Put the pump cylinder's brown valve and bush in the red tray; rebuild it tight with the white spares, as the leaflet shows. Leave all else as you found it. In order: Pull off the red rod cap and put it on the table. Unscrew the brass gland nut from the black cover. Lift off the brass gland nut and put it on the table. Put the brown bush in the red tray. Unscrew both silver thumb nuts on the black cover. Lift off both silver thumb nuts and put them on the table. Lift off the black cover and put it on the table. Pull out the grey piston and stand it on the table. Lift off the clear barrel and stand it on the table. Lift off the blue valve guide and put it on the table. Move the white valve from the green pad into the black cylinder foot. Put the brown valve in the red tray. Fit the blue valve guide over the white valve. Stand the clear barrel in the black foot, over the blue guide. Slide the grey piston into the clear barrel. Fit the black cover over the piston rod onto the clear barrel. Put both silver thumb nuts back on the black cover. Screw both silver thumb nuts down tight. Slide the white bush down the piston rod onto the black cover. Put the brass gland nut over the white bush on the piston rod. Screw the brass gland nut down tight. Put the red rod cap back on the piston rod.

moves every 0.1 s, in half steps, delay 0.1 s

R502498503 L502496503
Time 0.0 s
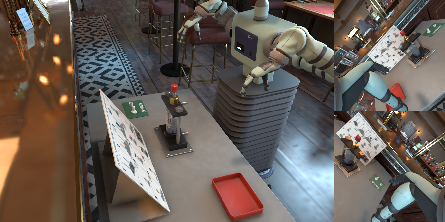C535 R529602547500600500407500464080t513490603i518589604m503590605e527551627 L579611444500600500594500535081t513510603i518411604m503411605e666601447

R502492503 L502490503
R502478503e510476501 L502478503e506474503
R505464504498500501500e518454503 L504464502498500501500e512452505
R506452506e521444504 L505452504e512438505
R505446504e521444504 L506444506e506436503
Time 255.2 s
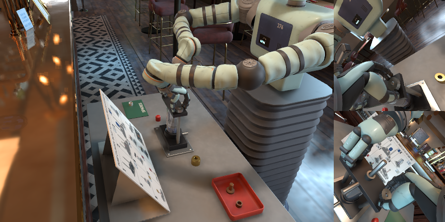C535 R505637482501600500412501453027t515519605i521558605m505558605e523584568 L514636453501600502424502435043t511488604i521432605m506432605e563584421

Rt499492500i499507501m500508500 Lt501500500
Rt498495500i499505500 Lt498497500
Rm500503500
Ri500501500
Ri500501500
hold
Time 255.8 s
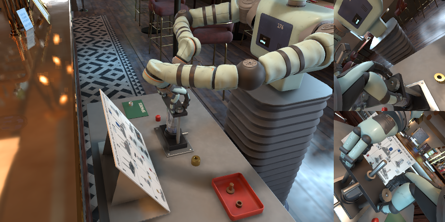C535 R505637482501600500412501453041t513512605i520566605m506566605e523584568 L514636453501600501424501435048t513491604i520431605m505431606e563584421

hold
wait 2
R503490501 L504490500
R503472501 L504472500498498501500
R500456504 L507456496498486501500
R490458515500504500500 L515452486500458500500
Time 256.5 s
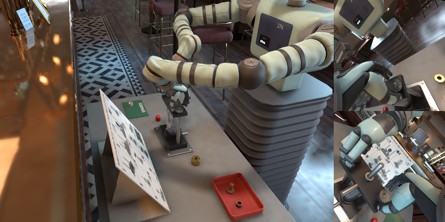C535 R505633483501600500412500453041t513512605i520566605m506566605e523582568 L514633453500600500425500433048t513491604i520431605m505431606e563583419

R479476527500508500500 L524462474500434500500
R467508538500510500500 L533486462500424500500
R458534548501510502500 L539506456502420499500
R450548557501510502500 L543516454503416501500
R447554564500510500500 L543524454503414501500
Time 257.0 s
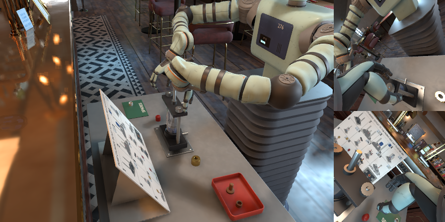C535 R496634492500600500408500460041t513512605i520566605m506566605e524581575 L522628444500600499481499402047t513491604i520431605m505431606e578583395

R446556566500510500500 L539534456502414499500e597508432
R444556566500512500500 L535544461502414499500
R444556566498512501500 L528562469500416500500
R444556566499512503500 L522580478500418500500
R444558566501512502500 L512592488501424502500
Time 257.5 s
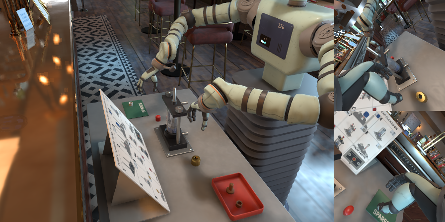C535 R480651510501600500405501470041t513512605i520566605m506566605e528587585 L531642434500600499560499420047t513491604i520431605m505431606e603586378

R444558563500510500500e506518503 L503600498501432502500
R444556563498510501500e503516498 L502602503501436502500
R444554563499512503500 L501594502499440503500
R447554564501512502500 L503574501498452501500
R451550559501510502500 L503550501498468501500
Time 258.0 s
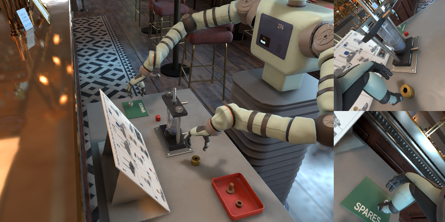C535 R463667528501600500402501481041t513512605i520566605m506566605e530593586 L531668433500600501595500469047t513491604i520431605m505431606e611604382

R462538546499508503500 L503528501498484501500
R474526531499506503500 L503510501
R488514514 L503502501
R498506501 L502500499
hold
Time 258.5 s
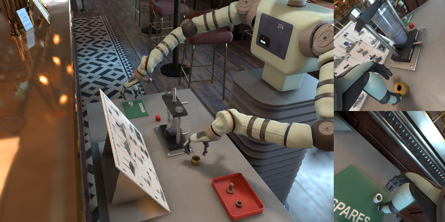C535 R455676537500600500401500486041t513512605i520566605m506566605e531598582 L532674433500600500598500479047t513491604i520431605m505431606e613612386

hold
hold
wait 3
R502496499 L500498500
hold
hold
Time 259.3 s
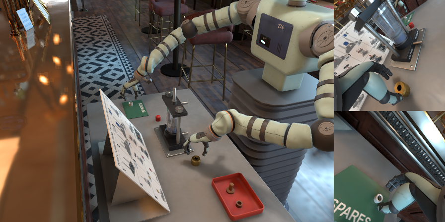C535 R455676537500600500401500486041t513512605i520566605m506566605e531598581 L531674433500600500598500479047t513491604i520431605m505431606e613612386

R503510498t500501500i500499500m500499500
R503524498t500503500
R503530498t500511498i499495499m500494498
R502528499t500501500i500499500m500499500
R502518499t500510498i500495499m500495499
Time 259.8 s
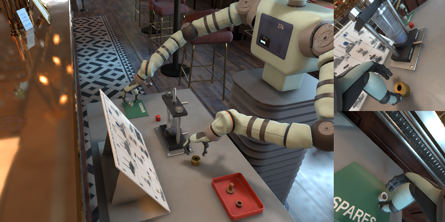C535 R455682536500600500401500486033t513518604i520563605m505563605e531601578 L531674433500600500598500479047t513491604i520431605m505431606e613612386

R503508501t500498501i500499501m500500501
Rt500507499i500496500m500496499
Rt500496501i500501501m500501501
Ri500501500
hold
hold
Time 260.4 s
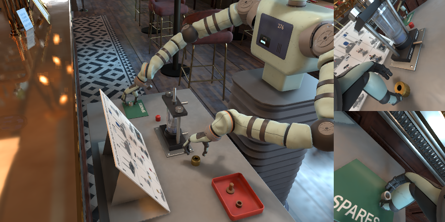C535 R455684536500600500401500486030t513519604i520562605m506562605e531603576 L531674433500600500598500479047t513491604i520431605m505431606e613612386

hold
R504496502t500504500i500497500m500496500
Rt500506500i500495500m500494500
R504496502i500495500
Rt500505500i500495500m500494500
Rt500505500i500495500m500494500
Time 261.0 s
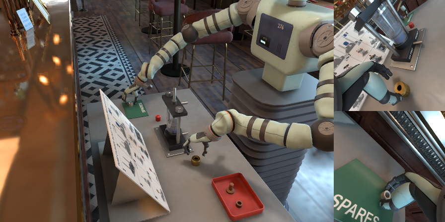C535 R456684536500600500401500486023t513522605i520558605m505557606e532603577 L531674433500600500598500479047t513491604i520431605m505431606e613612386

Ri500495500m500494500
Ri500495500
Rt500500499i500494500m500499499
R503498501t500505498i500499499m500497498
Rt501511497i499498499m500495498
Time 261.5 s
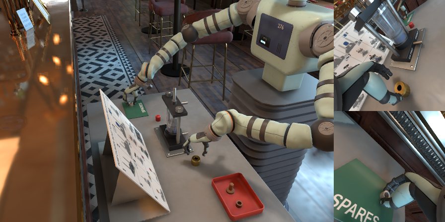C535 R456684536500600500401500486016t513524605i520552606m506552606e532603577 L531674433500600500598500479047t513491604i520431605m505431606e613612386

Rt501512497
Ri499497499
hold
Rt500509498i500496499
hold
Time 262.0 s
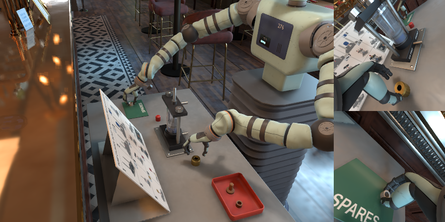C535 R456684536500600500401500486014t513526604i520553605m506552606e532603577 L531674433500600500598500479047t513491604i520431605m505431606e613612386

R503488501
R503480498
R508468493500498500500
R512456488500496500500
R519446477500494500500t501510497m499494497e493468520
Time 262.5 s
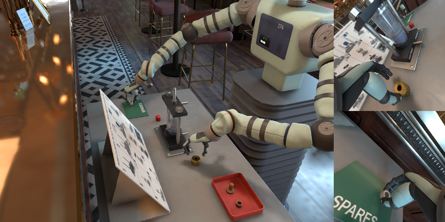C535 R456681536500600500401500485014t513526605i520553605m506552606e531601579 L531674433500600500598500479047t513491604i520431605m505431606e613612386

R527438468500492500500t501511497i499495498m499493497
R536432455499490498500t501512496i499494498
R543432447501488497500t501513496
R549434441502488499500
R553434436500486500500
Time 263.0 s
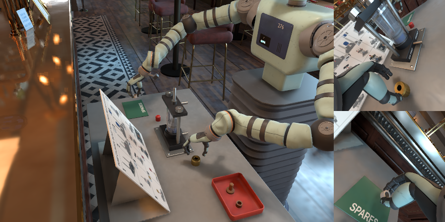C535 R464665526500600500403500477013t513526604i521552605m505552605e530593585 L531674433500600500598500479047t513491604i520431605m505431606e613612386

R554434434499486498500
R554434434499486498500
R553432432499486498500e483470480
R553432432499486498500e482468473
R555434433501486497500
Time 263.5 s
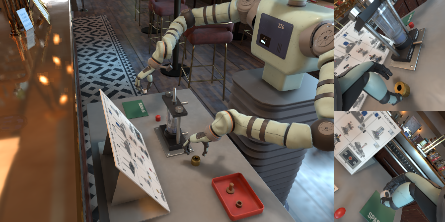C535 R478647508500600500406500465013t513526604i521552605m505552605e527586584 L531674433500600500598500479047t513491604i520431605m505431606e613612386

R554434434502486499500
R552434435500486500500
R554434434499486498500t501511497i498495498m500494498
R553434436499488498500t501509498m500495498
R553436436500488500500i499496499
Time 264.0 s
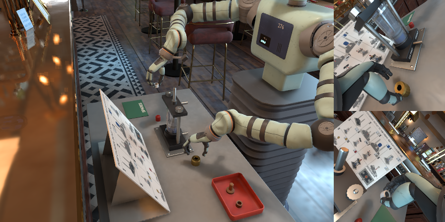C535 R493629489500600500412500453013t513526604i520552605m505552606e523578575 L531674433500600500598500479047t513491604i520431605m505431606e613612386

R551440437500486500500t501510497
R547446442500486500500
R541460451500488500500
R535474461499490498500i499495498
R527488470499492498500t501511497i499494498m500494498
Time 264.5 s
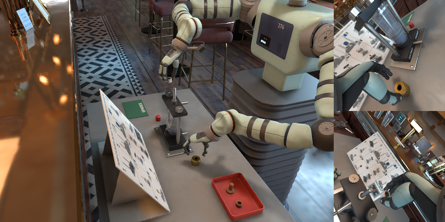C535 R505615473500600501418500443014t513526604i520553605m505552606e520571562 L531674433500600500598500479047t513491604i520431605m505431606e613612386

R518498480
R511506491500496500500
R507510496t500509498i499496499m500495498
R503508501
R502506503
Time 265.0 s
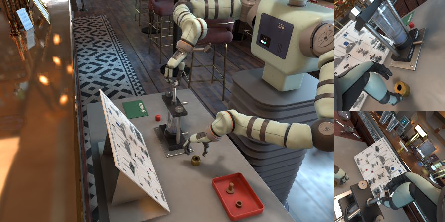C535 R510616467500600501421501439014t513526605i520552605m506552606e520571557 L531674433500600500598500479047t513491604i520431605m505431606e613612386

R502504503
hold
R501498502
R501498502
hold
hold
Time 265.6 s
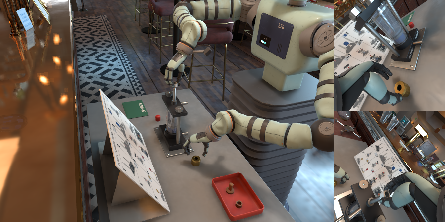C535 R510617468500600501421501439014t513525605i520552605m506552606e520572557 L531674433500600500598500479047t513491604i520431605m505431606e613612386

hold
hold
hold
R502498503
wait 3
R502504503 L505508501
R501510506 L507518500
R502514503498500501500 L505522501
R502516503 L504524502
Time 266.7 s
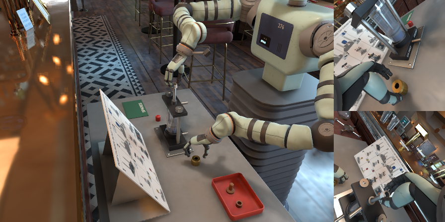C535 R510619468500600500421500439014t513525605i520552605m506552606e521573557 L532677432500600500598500479047t513491604i520431605m505431606e613613387

R502526503 L501526502
R501536502 L501522502
R503542501 L501514502
R503544501 L501506502
R501536502
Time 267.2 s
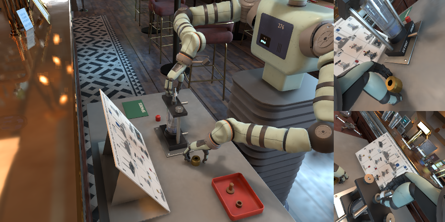C535 R510629468500600500421500439014t513525605i520552605m506552606e521579557 L532684433500600500598500479047t513491604i520431605m505431606e614616389

R502522503
R504510502
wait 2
R501498502t501508498m500496499 Lt500497500i500503500m500503499
Rt500503500i500499500m500499500 Lt500495500i500505500m500506499
Rt500499500i500501500m500501500 Lt500495500i500505500m500505500
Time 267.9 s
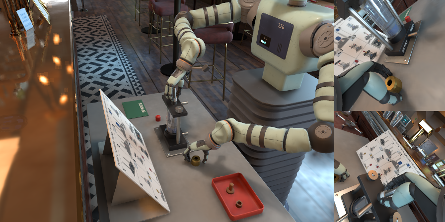C535 R510634468500600500421500439014t513525605i520552605m506552606e522583557 L532684433500600500598500479047t513491604i520432605m505431606e614616389

Rt500499500i500502500m500501500 Lt500495500i500505500m500505500
Rt500498500i500502500m500502500 Lt500496500i500505500m500504500
Rt500498500i500503500m500503500 Lt500496500i500505500m500505500
Rt500495500i500505500m500507500 Lt500496500i500505500m500505500
Rt500493499i500507500m500508499 Lt500501500i501500500m501500500
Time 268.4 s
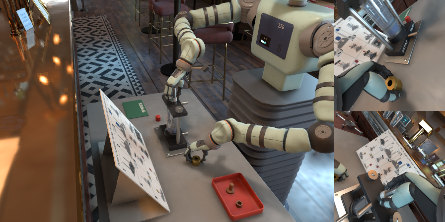C535 R510634468500600500421500439019t513523605i520555605m506554606e522583557 L532684433500600500598500479033t513484604i520439605m505439605e614616389

Lt500492499i500503500m500503499
Lt501483496i499506498m500506497
Rt500499500 Lt502478494i498510497m499510496
hold
Lt502479495i499511498m500511497
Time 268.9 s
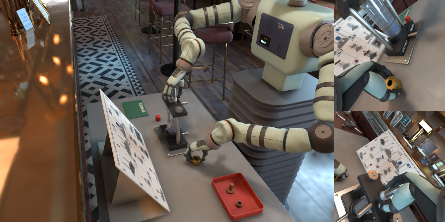C535 R510634468500600500421500439033t513516604i520562605m506562605e522583557 L532684433500600500598500479029t513482604i520440605m505440605e614616389

hold
hold
Lt501479494i498511497
hold
R501494502t500498500i500503500m500503500
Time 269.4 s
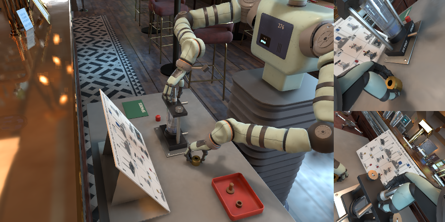C535 R510634468500600500421500439033t513516604i520562605m506562605e522583557 L532684433500600500598500479028t513482604i520441605m505441605e614616389

R501476502 L501488502498498501500
R502454503t500498500i500502500 L501478502498496501500
R502430503e492452502 L503462501500494500500
R500416507 L503446501500492500500
R493424523 L501428502500490500500
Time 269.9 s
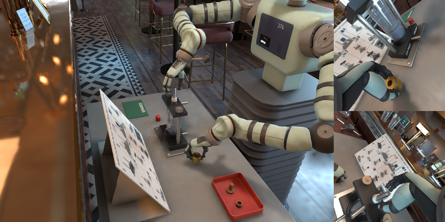C535 R510622468500600500421500439038t513514604i520564605m506565605e521577558 L532678433500600500598500483028t513482604i520441605m505441605e614615388

R483446542 L501412502500488500500
R476494558 L502400503499484498500
R473540565 L500392504499482498500
R471564566 L497390506500480500500
R472572567 L495392512500478500500
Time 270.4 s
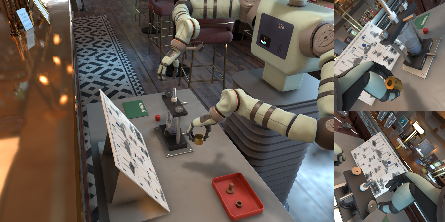C535 R504620481500600500421500439038t513514604i520564605m506565605e521573569 L532653433500600500600500497028t513482604i520441605m505441605e613608383

R472572567 L491396519499476498500t503479494
R473574565 L484398528499474498500
R474578559 L476406542500470500500
R479582554 L467418554500466500500
R482588545 L460428566499464498500
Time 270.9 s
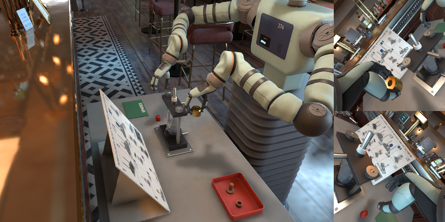C535 R496642498500600500421500439038t513514604i520564605m506565605e527584584 L527626440500600500597500523028t514482605i520441605m505441605e597598386

R487592533 L458436574499464498500
R493594520 L457446576500466500500
R497592511 L458456574501466502500
R502574503e509540483 L465470562501468502500
R504550500 L472484551500472500500
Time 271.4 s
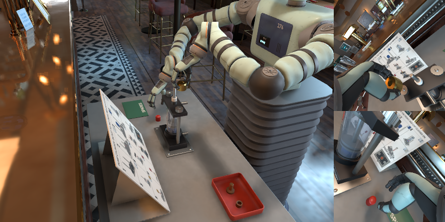C535 R492668505501600500421501439038t513514604i520564605m506565605e533598587 L515613460501600500584500554028t514482605i520441605m505441605e571583405

R503526498 L480496537500478500500
R503508498 L486502524499484503500
R503500498 L494506513501490502500
L500510504501496502500
L503508501501498502500
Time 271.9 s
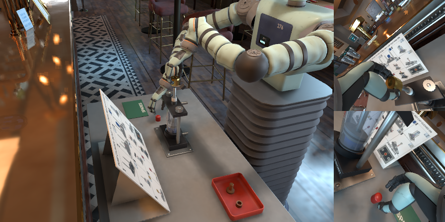C535 R493674505500600500421500439038t513514604i520564605m506565605e534602585 L510614468501600499574500567028t514482605i520441605m505441605e563576418

L504506500
L503504498
hold
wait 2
Lt500479494
hold
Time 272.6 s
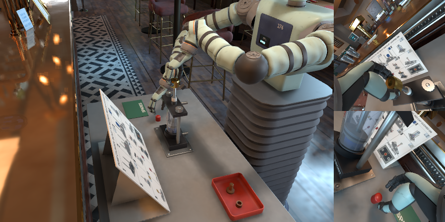C535 R493674505500600500421500439038t513514604i520564605m506565605e534602585 L510616468500600500574500567028t514482605i520441605m505441605e563578418

hold
hold
hold
R502496496 L504496500
hold
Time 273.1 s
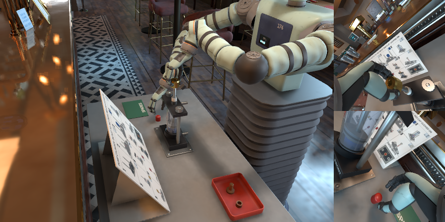C535 R493674505500600500421500439038t513514604i520564605m506565605e534602585 L510616468500600500574500567028t513482604i520441605m505441605e563578418

hold
L503496498
hold
R503498498 L503498498
R503510498 L503504498
R502522499 L502510496
R502526499 L503514498
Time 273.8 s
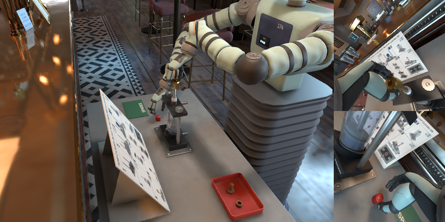C535 R493676505500600500421500439038t513514604i520564605m506565605e534603584 L510617468500600500574500567028t513482604i520441605m505441605e563578418

R502528499 L503516498
R502528499 L503526498e506532503
R502526499 L504538500
R504516500 L503544501
R504506500 L502546499t502479493
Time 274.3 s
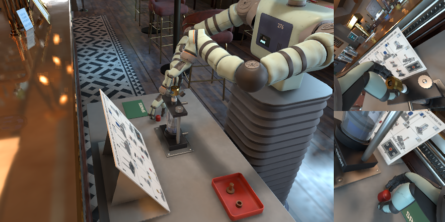C535 R492684504500600500421500439038t513514604i520564605m506565605e535607581 L510625467500600500574500567028t513482604i520441605m505441605e564585418

R502500499 L503536498
L504522500
L504508500
L503500498
hold
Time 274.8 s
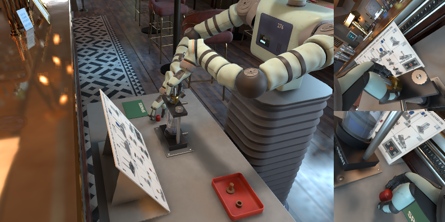C535 R492685504500600500421500439038t513514604i520564605m506565605e536608581 L510633467500600500574500567028t513482604i520441605m505441605e566590419

hold
L503498498500544500500
L503498498500590500500
L505498497502604499500
L503498498502606499500
L503498498501606502500
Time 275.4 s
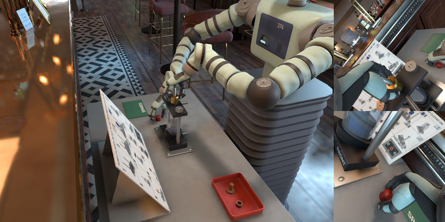C535 R493685504500600500421500439038t513514604i520564605m506565605e536608581 L510633467501600499599499511028t514481604i520440605m505441605e572593408

L504498500501606502500
L504498500502606499500
L503498498502606499500
L503498498503606501500
L503498498502606499500t501480495i499512497
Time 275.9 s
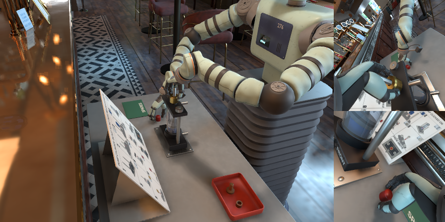C535 R492685504500600500421500439038t513514604i520564605m506565605e536608581 L510633467500600499562499422028t514481604i520440605m505440605e577591399

L503498498502606499500
L503498498502604499500
L503498498500606500500
L504498500500606500500
L504498500499604498500
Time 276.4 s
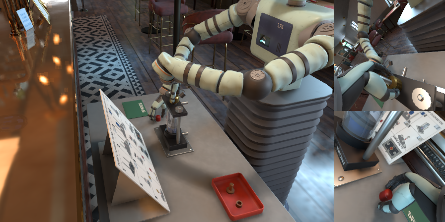C535 R492685504500600500421500439038t513514604i520564605m506565605e536608581 L510633467499600501467500406028t513481604i521440605m505440605e567589414

L503498498498596501500
L505498497498560501500
hold
L505498497
L505498497498500501500
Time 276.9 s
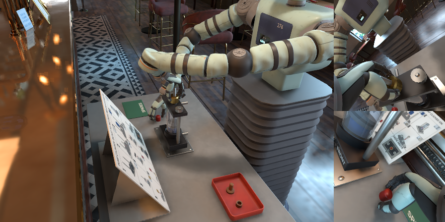C535 R493685505500600500421500439038t513514604i520564605m506565605e536608581 L510633468500600501421501438028t513481604i521441605m505440605e559582437

L505496497500500500500
hold
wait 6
Lt502481494
Lt501491498i499505499m500505498
L503498498498498501500t500501500i500499500m500500501
